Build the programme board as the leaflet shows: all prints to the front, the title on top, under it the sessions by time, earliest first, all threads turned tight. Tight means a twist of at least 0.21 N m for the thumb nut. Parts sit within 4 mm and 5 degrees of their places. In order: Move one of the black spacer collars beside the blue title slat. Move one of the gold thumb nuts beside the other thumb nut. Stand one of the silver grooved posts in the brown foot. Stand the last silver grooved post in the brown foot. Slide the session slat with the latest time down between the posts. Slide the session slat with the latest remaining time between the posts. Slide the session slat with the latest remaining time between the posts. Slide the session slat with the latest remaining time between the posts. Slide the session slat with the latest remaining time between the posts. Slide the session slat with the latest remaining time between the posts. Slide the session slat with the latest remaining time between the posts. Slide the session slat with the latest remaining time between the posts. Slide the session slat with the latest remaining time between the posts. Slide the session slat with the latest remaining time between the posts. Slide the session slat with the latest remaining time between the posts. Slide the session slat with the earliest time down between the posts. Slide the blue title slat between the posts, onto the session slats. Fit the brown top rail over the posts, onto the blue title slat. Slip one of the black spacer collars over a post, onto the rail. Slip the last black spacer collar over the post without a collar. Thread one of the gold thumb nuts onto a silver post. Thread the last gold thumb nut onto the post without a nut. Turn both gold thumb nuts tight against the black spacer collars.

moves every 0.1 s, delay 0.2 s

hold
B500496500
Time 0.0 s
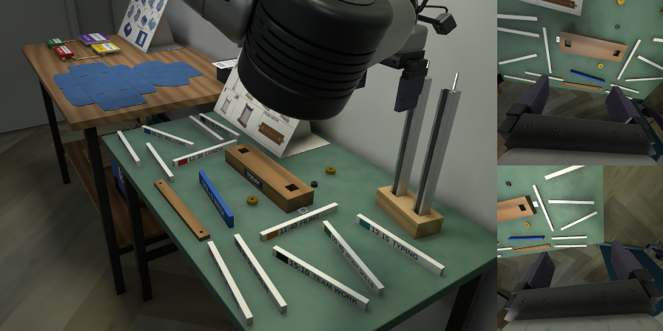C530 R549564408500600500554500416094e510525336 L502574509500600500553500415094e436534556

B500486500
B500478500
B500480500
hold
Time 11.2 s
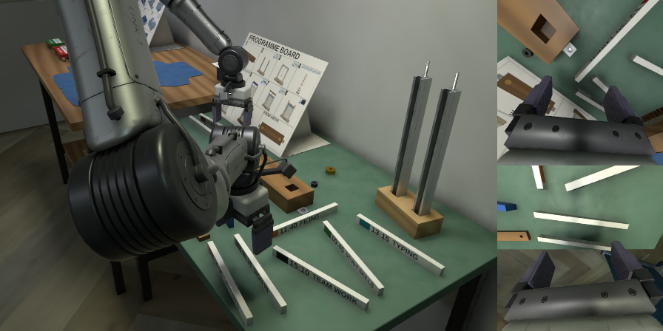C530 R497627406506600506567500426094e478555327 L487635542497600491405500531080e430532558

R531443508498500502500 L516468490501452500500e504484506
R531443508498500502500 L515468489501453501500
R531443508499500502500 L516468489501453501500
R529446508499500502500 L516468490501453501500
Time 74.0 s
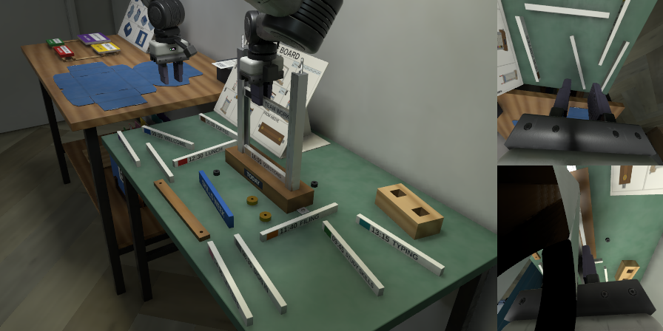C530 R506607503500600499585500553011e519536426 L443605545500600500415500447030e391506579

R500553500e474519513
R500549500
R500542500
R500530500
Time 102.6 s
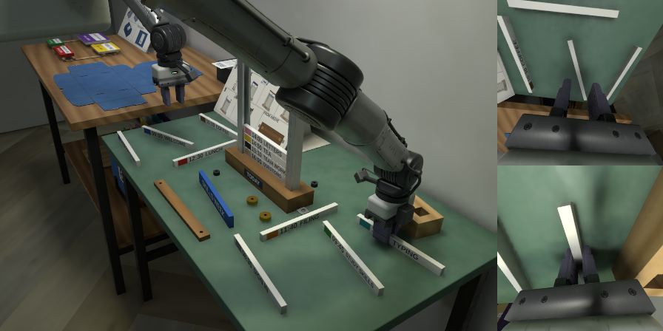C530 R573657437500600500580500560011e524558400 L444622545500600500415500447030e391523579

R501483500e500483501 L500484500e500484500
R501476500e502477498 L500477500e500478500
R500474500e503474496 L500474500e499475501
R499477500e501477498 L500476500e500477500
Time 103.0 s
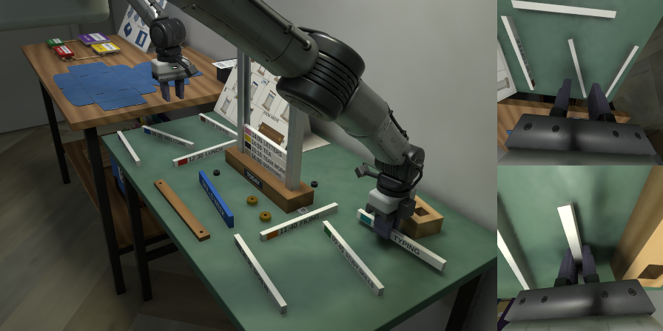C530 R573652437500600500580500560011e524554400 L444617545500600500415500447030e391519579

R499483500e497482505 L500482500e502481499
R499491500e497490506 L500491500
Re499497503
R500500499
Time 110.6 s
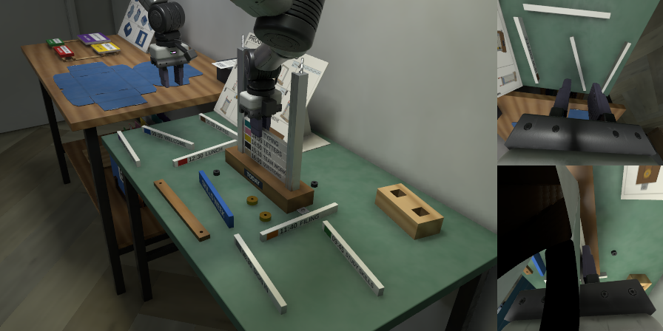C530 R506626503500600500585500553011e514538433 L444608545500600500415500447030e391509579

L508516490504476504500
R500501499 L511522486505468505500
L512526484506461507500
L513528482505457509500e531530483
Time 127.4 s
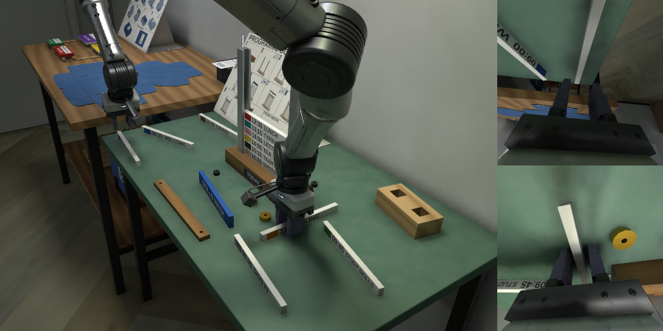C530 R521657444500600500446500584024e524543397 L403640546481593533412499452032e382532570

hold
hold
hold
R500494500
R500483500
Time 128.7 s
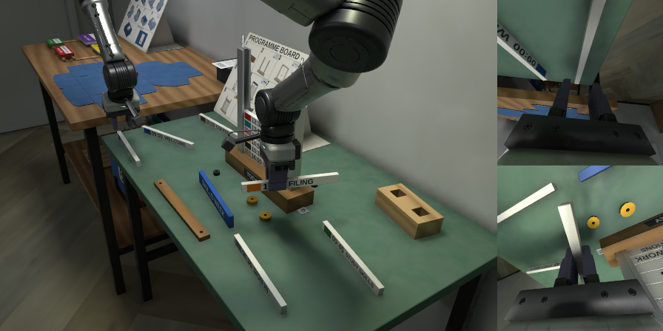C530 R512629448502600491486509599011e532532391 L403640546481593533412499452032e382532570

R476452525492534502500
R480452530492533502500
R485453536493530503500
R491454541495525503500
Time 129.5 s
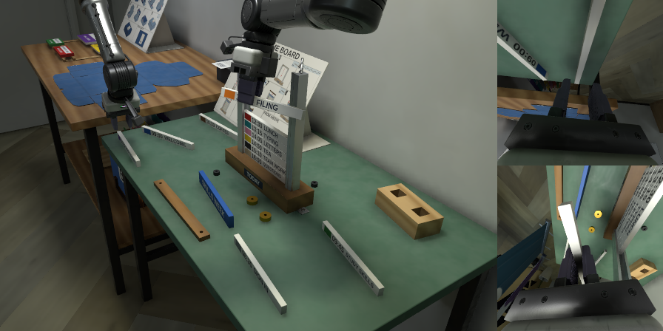C530 R497590474482596479563528572011e533525408 L403640546481593533412499452032e382532570

R504465544498517503500e494485532
R511475541498514502500e492489530 L500500500
R517487533499509502500e492494524
R518498521500504501500
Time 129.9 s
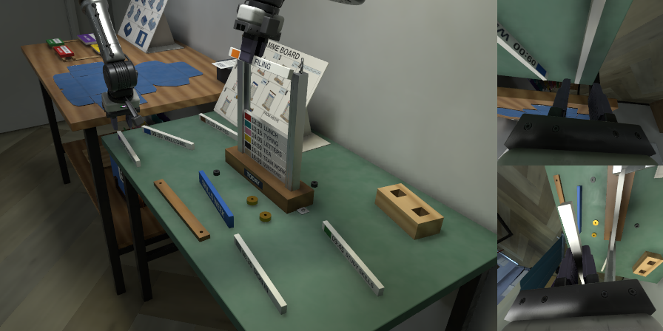C530 R499574493473594480578533553011e531518422 L403640546481593533412499452032e382532570

R513503510
R506503503
hold
hold
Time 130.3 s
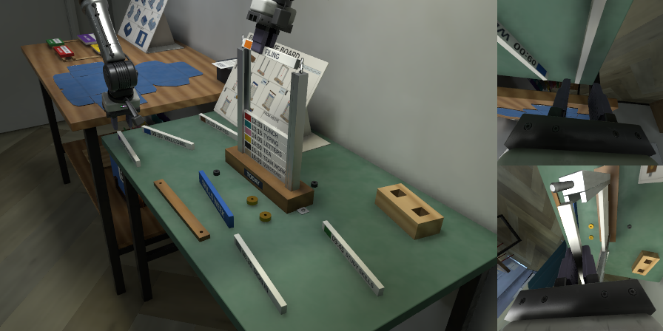C530 R505573501471594481581535548011e528516430 L403640546481593533412499452032e382532570

hold
R502502502 L505504492495500497500
R503504505 L510510482489500494500
R502504506 L516517470482500490500
R502504505500500499500 L519521462478500488500
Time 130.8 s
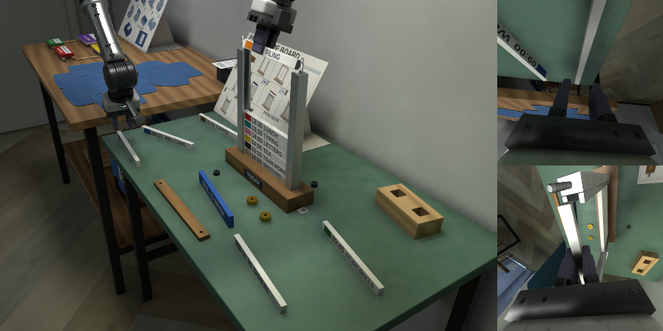C530 R505573502471594482581534548011e528516430 L404640545483594531412500452032e381532570

R502504503502499497500 L517525468481500490500
R502503502504498494500 L511526479488500493500
R501503500508499489500 L506523490494500496500
R500503498511499484500 L501519496
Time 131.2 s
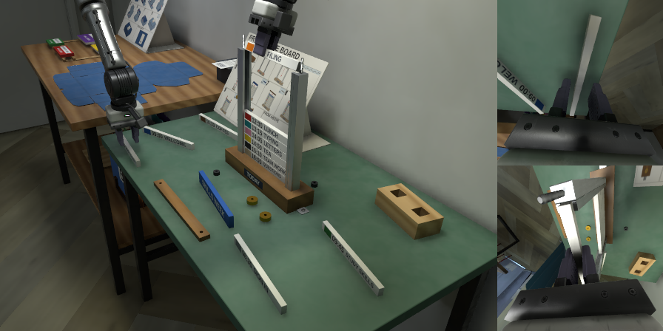C530 R506575504473595482581533549011e527517432 L411649532497600505412500452032e382536567

R499505497511500483500 L500511500
R498506498509500486500
R498504500506500492500
hold
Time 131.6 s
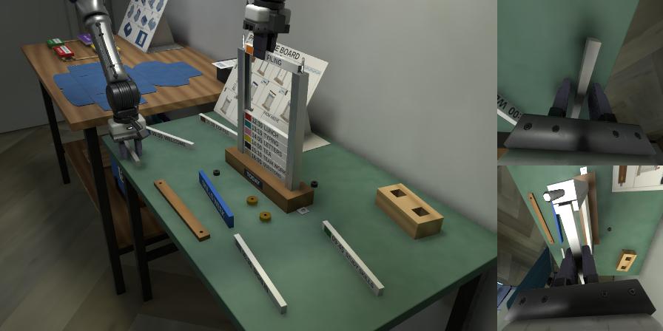C530 R506577503495600497585506553011e530516427 L413657529501600499412500452032e384542564

hold
hold
hold
R501511499 L500500500500500500468
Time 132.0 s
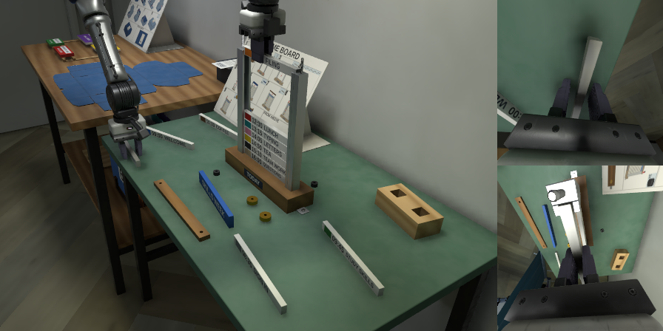C530 R505577503499600501585500553011e530516426 L413657530501600500412500452032e384542564

R501523499e496508502
R500537500
R500545500500500499500
R499550500
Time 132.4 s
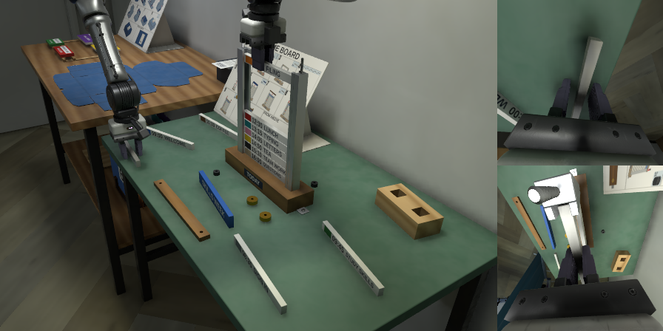C530 R506584503499600500585500553011e529518426 L413657530501600500412500452029e384542564

R499550499
R500546500
R500539500
R501526500
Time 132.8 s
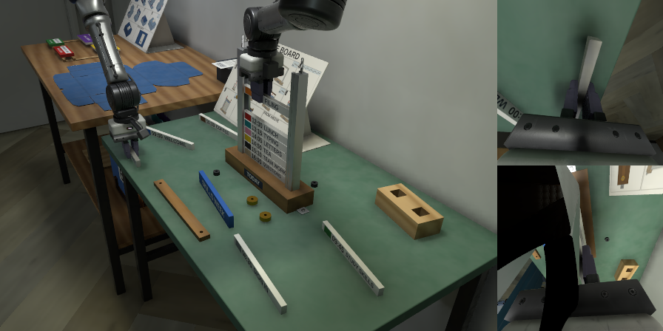C530 R506605503500600500585500553011e524528428 L413657530501600500412500452012e384542564

R500515500
R501507500 L500500500
hold
hold
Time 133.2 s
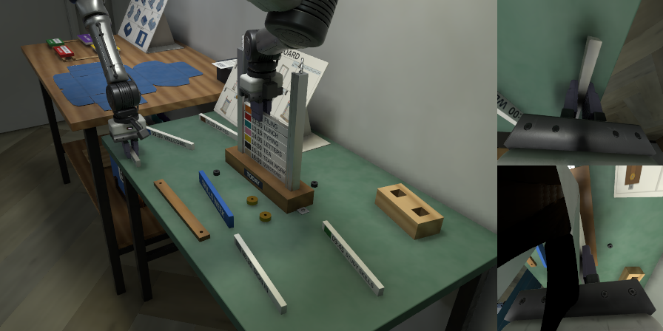C530 R506615503500600501585500553011e519535429 L413657530501600500412500452011e384542564

hold
R500501499500500500519
hold
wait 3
R500500500
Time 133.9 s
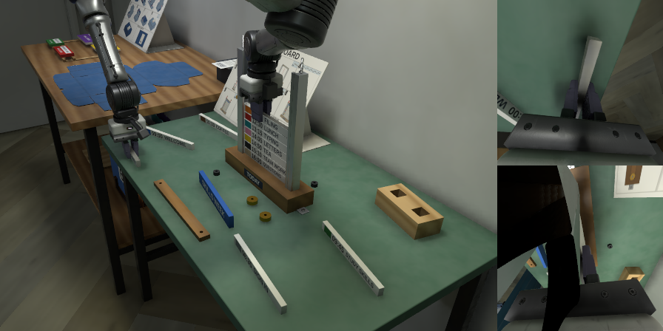C530 R506615503500600501585500553012e519535429 L412657530501600500412500452011e384542564

hold
hold
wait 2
L500493500
L500481500e498487509
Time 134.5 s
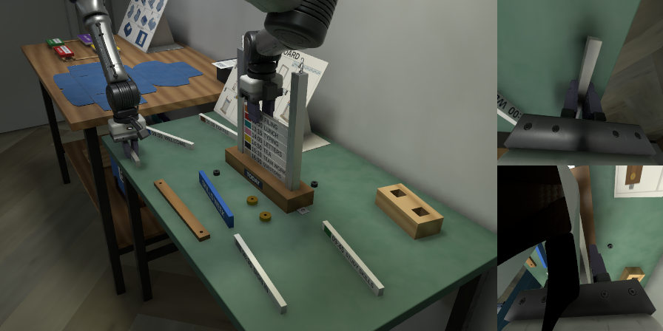C530 R506615503500600501585500553030e519535429 L412657530501600500412500452011e384542564

Re502497502 L505469498500500501500
L514459494500500502500
R501493500 L527456486499499503500
R500483499 L539459480498499504500
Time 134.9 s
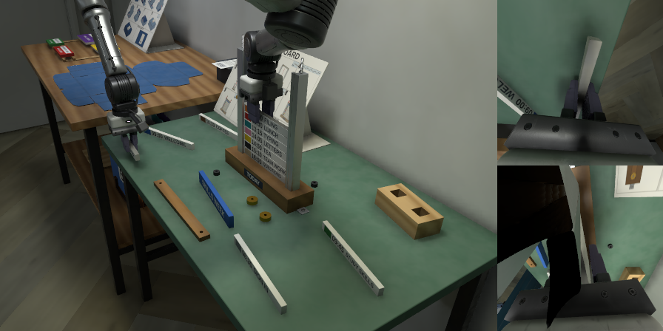C530 R506615503500600501585500553030e519534430 L414647529500600500412500452011e384535569

R493476495 L547461476497499505500
R480475487 L550461475497499505500
R467480475 L548462474497499505500e543491498
R462488462 L547462474498499505500
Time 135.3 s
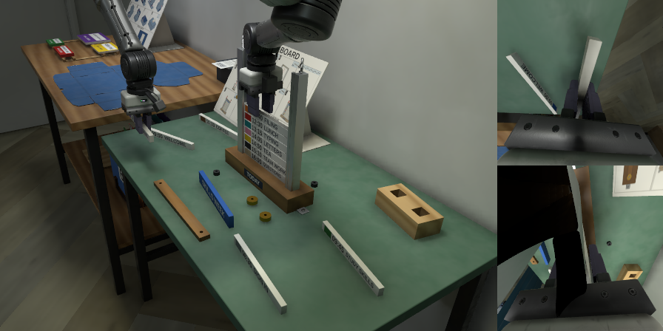C530 R505609502500600501585499553030e522532428 L428632522495600497413495451011e391531570

R476495452 L548462475498499505500
R499499445e517497456 L547462475497499505500
R518501442499500501500e519491448 L548462475497499505500
R526502442e517489444 L549462476498499505500
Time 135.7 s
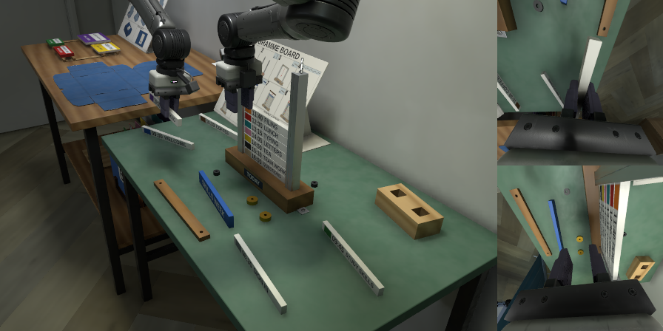C530 R492603488500600501585499553030e527531418 L448615512488599494414487450011e409527569

R527503443e513488443 L548462476498499504500
R527503442 L547462476497499504500
R527502442 L547462475497499505500
R527502442 L548462475497499505500
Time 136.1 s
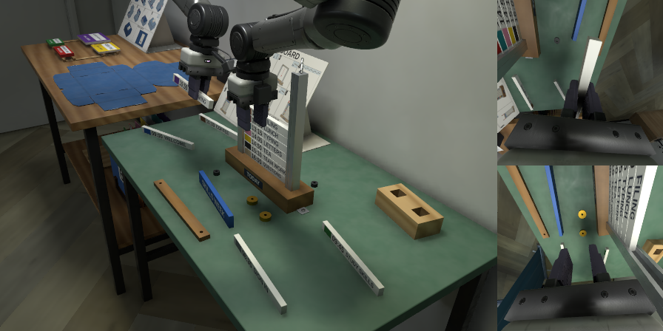C530 R503604461500600500585500553030e535525389 L471597501481598489417478449011e432521562

R527502443 L548462475498498504500
R527502443e495481446 L548461476498498504500e539483472
R526502445e492480451 L547466480498499504500e536483472
R525502448 L548474487498499503500
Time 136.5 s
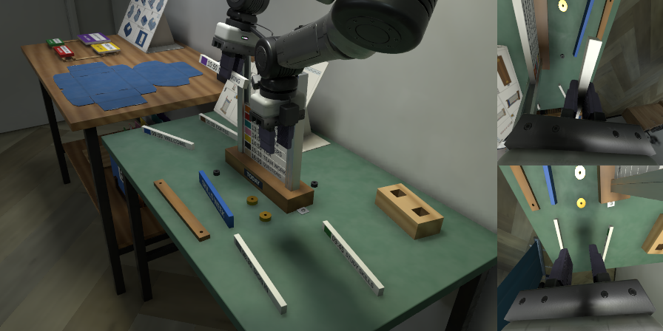C530 R513604439500600500585500553030e535520370 L489583492475596486419471449011e445517555

R520502457 L541486496498499502500
R514501469 L530497505499500501500
R508501483 L517504508
hold
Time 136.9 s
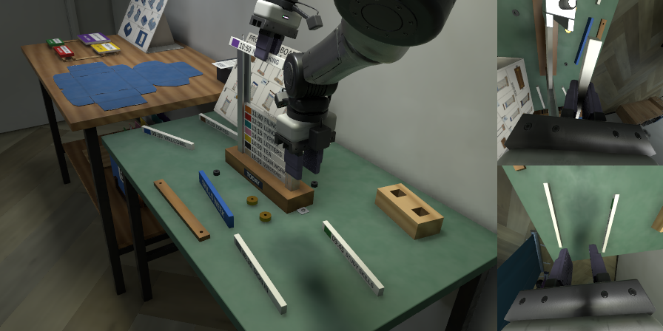C530 R525605416500600500585500553030e531512349 L510572486470594482422465449011e459512542

L501501501
R500500500 L500500501
hold
hold
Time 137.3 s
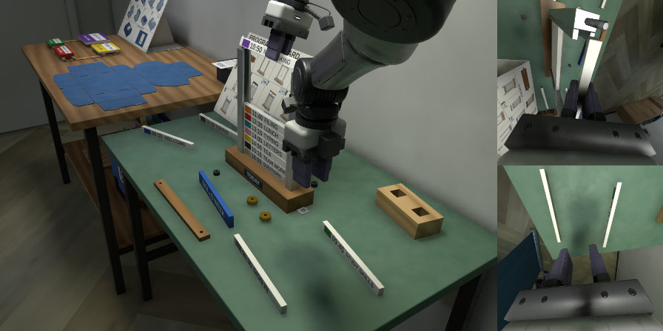C530 R526605414500600500585500553030e530511347 L512573488470594482421465449011e460512541

hold
L502502500
L505503500
L507504499
L507504499500500499500
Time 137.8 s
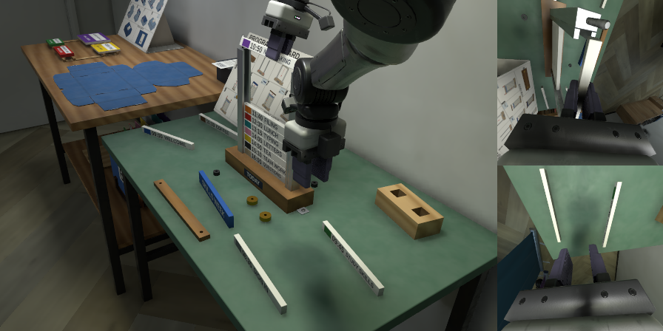C530 R526605414500600500585500553030e530511347 L513573489470594482421465449011e460512541

L504504500501500497500
L502503501503501494500
L500503501507501488500
L499503501510501482500
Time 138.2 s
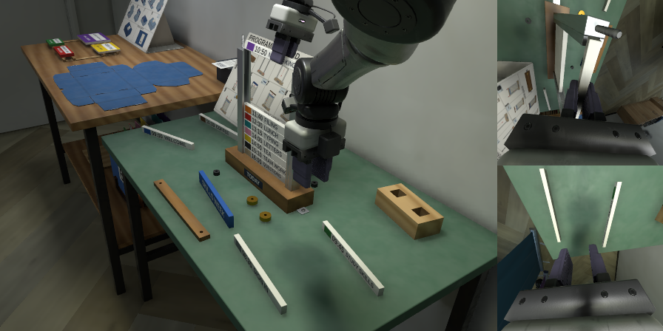C530 R526605414500600500585500553030e530511347 L515575488472594483421467449011e461513539

L497505500510500482500e494491512
L497506499508500485500e496493508
L498504500504500492500e498497504
hold
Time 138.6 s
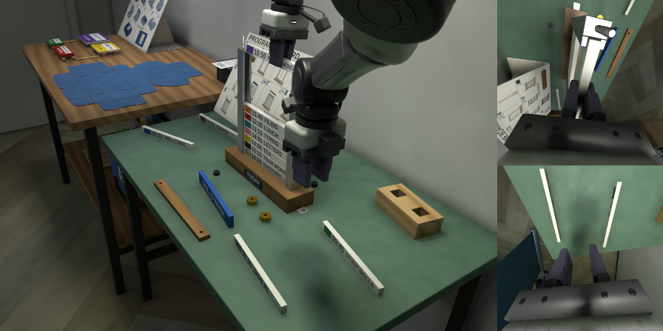C530 R526605414500600500585500553030e530511347 L515576489493600495416491447011e459510543

L500500500500500500500
hold
L500502499
L500513500501500500500
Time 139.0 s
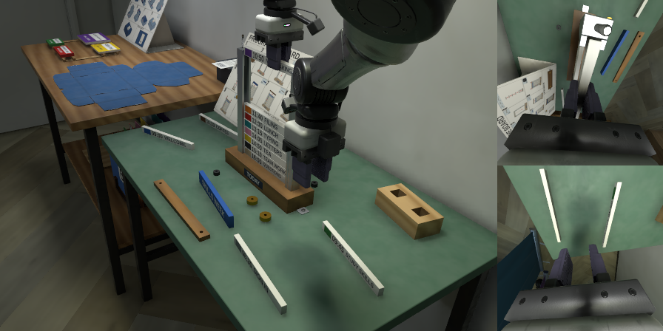C530 R526605414500600500585500553030e530511347 L514577489500600499415499447011e458510544

L500527500
L500543500
L500552500
L500553500e499527485
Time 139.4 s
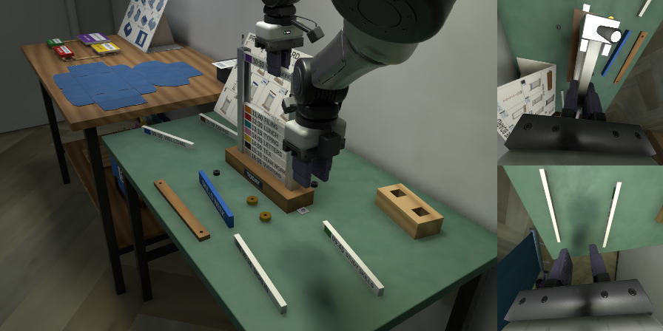C530 R526605414500600500585500553030e530511347 L515583489500600500415500447011e458513543

L500548500501501499500
L500534500
L499521500
L500509501
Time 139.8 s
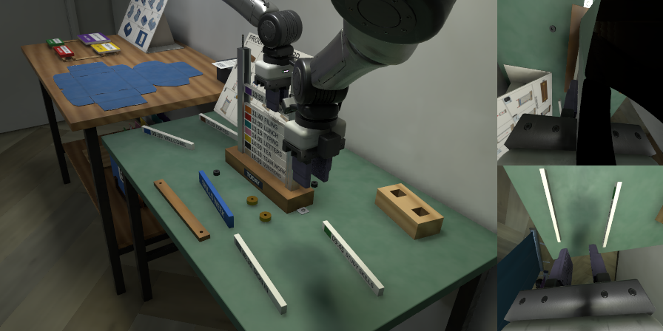C530 R526605414500600500585500553030e530512347 L515604489500600500415500447011e458524537

hold
hold
hold
L500501500500500500521
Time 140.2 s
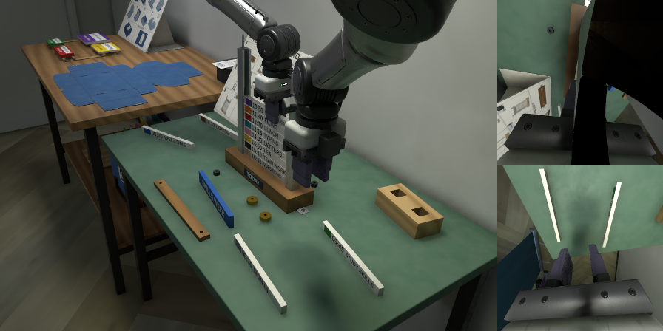C530 R526605414500600500585500553030e530511347 L515610488501600500415501447011e457528535

hold
hold
hold
hold
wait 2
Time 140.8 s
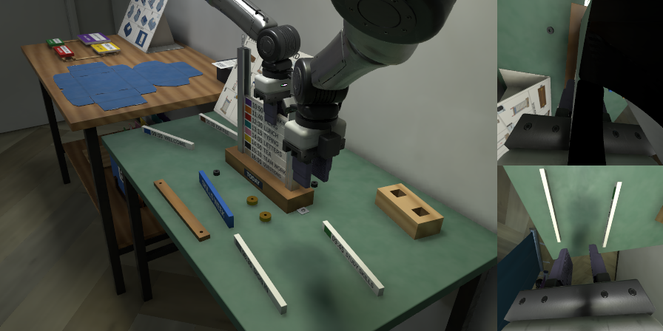C530 R526605414500600500585500553030e530512347 L515610488501600500415501447025e457528535

hold
R504504499498501499500 L500493500
R510510499496502498500 L500482500
R519519498494504497500 L491474496
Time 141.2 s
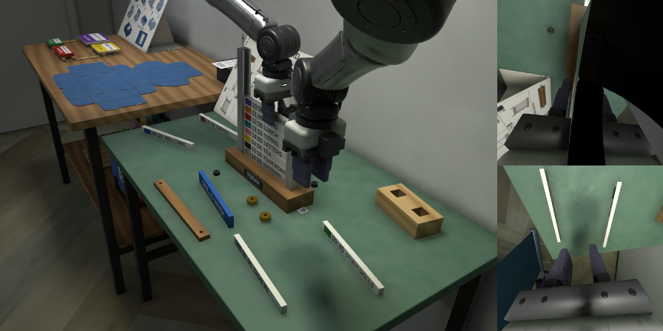C530 R526605413500600500585500553030e530512347 L515610488501600500415501447032e457528535

R529529497491506495500 L476474486
R535536496488507494500 L459482482501499501500e493490516
R537539495486508493500 L447493488502499502500
R537537496487508493500e505522540 L446504507503499502500
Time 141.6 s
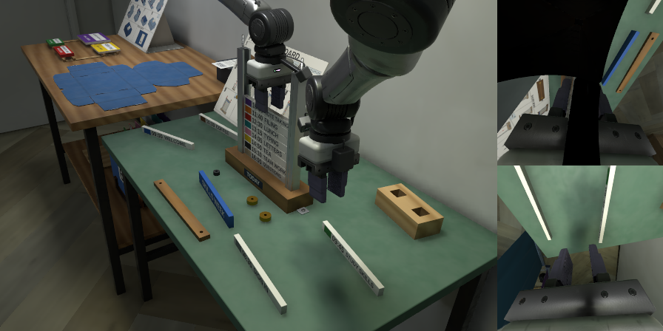C530 R538617412506599486589501546030e533518357 L505599484501600501415501447032e455522541

R533535496488507494500 L452513531504499503500
R528527498490505496500 L459518547504498504500
R520519498493504497500 L463519553505498504500e467498531
R511511499496502498500 L465520553505498504500e468496528
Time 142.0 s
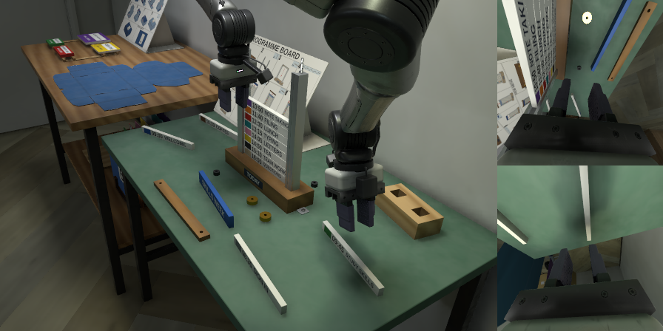C530 R550630411511595470593501537030e533525369 L487602491498600505416501446032e448523549

L468520554505498504500e468496525
L473520557505497504500e469496522
L478520559505497504500e471496519
L483521561505498504500e475497515
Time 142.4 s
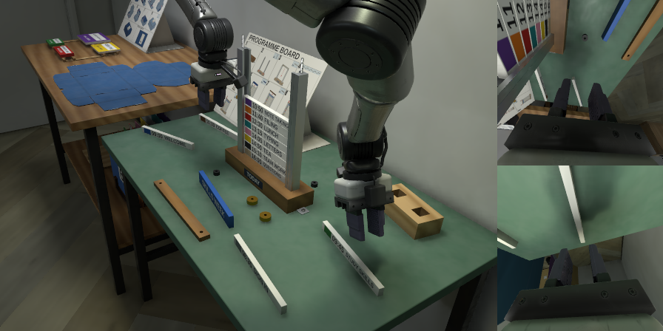C530 R554634411512593465594501535030e532529376 L473610513492599512418500443032e434522561

L488521561505498504500e482498510
L494521562506498503500
R501500500 L499521562506498503500
L502521562505498504500
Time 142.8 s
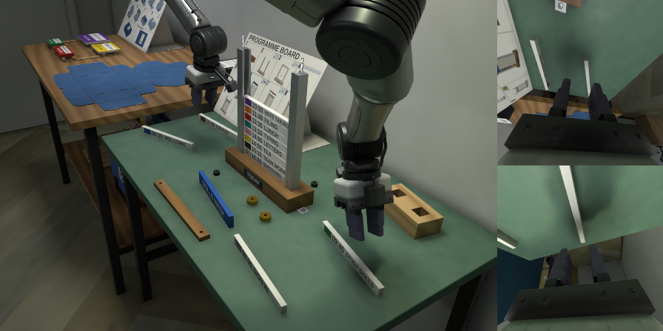C530 R554634411512593465594501535030e532529376 L466620542485597520420500440032e422521567

L504520562505498504500
L504520560505498503500
L504519557505498503500
L503516548504498502500e510513489
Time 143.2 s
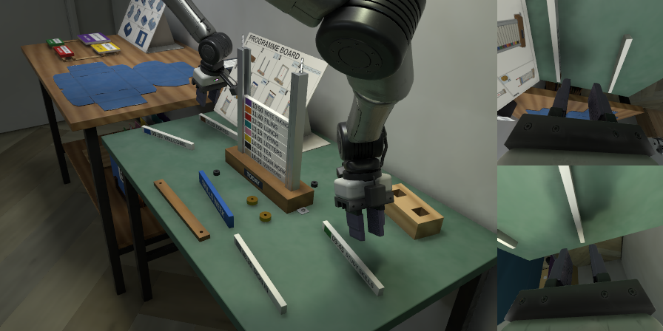C530 R555634411513593465594501535030e532529376 L466628565480595525422500438032e421523567

L504511534503499501500
L503506520502500501500
hold
hold
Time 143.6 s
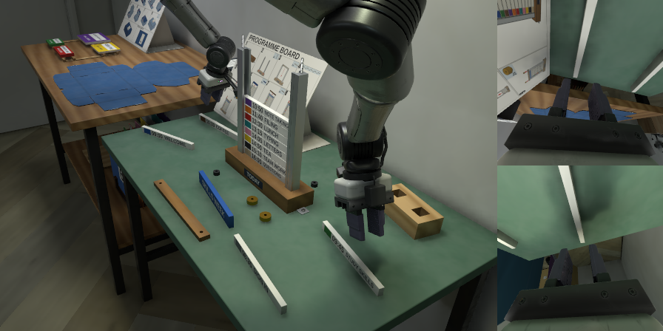C530 R555634411513593465594501535030e533529376 L467634584476593529423500436032e425529563

hold
L500500500
R500502500 L500503500
R500508500e500507501 L500508500e500508500
R500513500e500513500 L500513499e500513500
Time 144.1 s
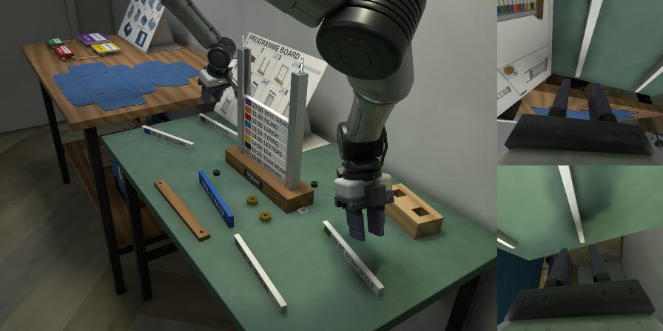C530 R555634411513593465594501535030e532530376 L467635584476592529423500436032e425530561

R499513500e500514499 L500513500e500513501
R499507500 L500507501e500507501
R501502500
hold
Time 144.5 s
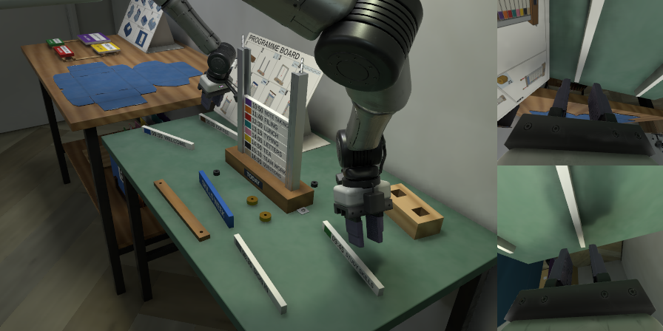C530 R554639410512593465594501535030e532534376 L467639584476592529423500436032e425534561

hold
hold
L506505492496500496500
L513510484490500492500
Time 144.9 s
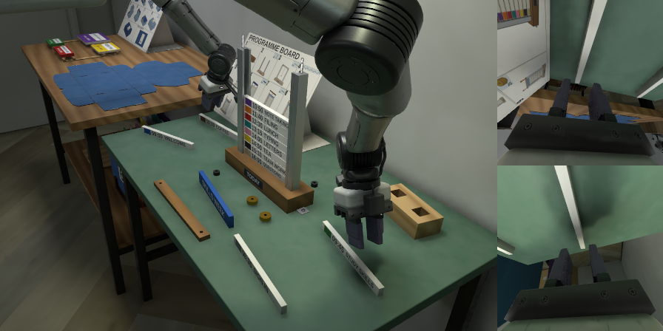C530 R555639410513593465594501535030e533534376 L467639585476592529423500436032e425535562

L521517473484500488500
L526522467480500485500
L522526472483500487500
L514527482489500491500
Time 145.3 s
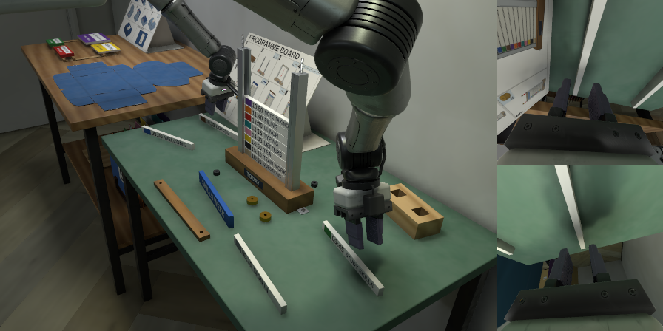C530 R555639411512593465594501535030e533534376 L472643578486597517423500436032e424538560

L506524491495500495500
L502519497
L500511501
hold
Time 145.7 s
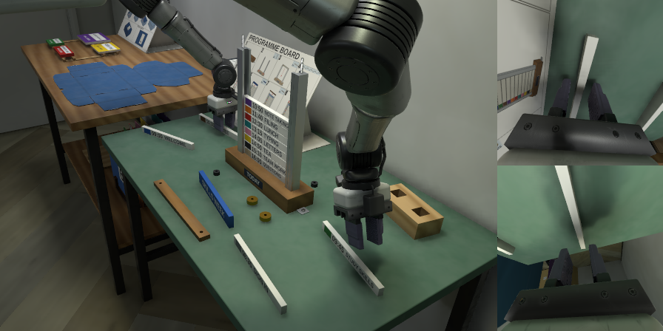C530 R555639410512593465594501535030e533534376 L479654570500600499423499436032e426548552

hold
hold
hold
hold
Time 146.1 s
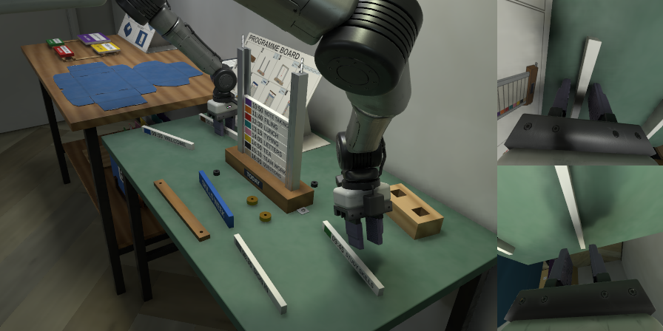C530 R555639410512593465594501535030e532534376 L479657570500600500423500436032e427551549

hold
L500500500500500500468
hold
hold
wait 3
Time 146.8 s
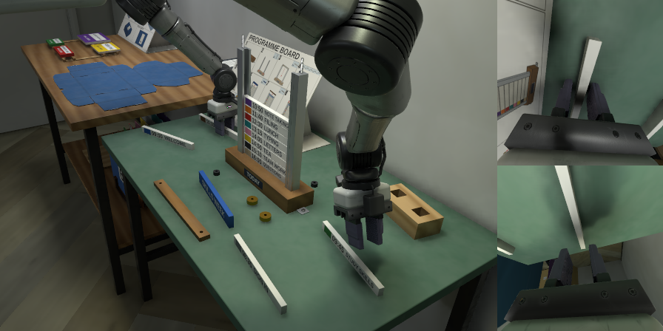C530 R555639410512593465594501535030e533534376 L479657570500600500423500436019e427551549

hold
hold
L501498500
L501488500
L500474499e491475527
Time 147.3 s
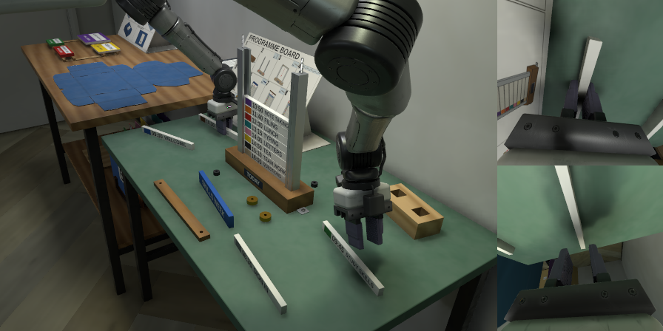C530 R555639410512593465594501535030e533534376 L479657570500600500423500436011e427551549

L497462492500501501500e487463535
L494455479499501502500e485459535
L490454463497501503500
L487456452496501504500
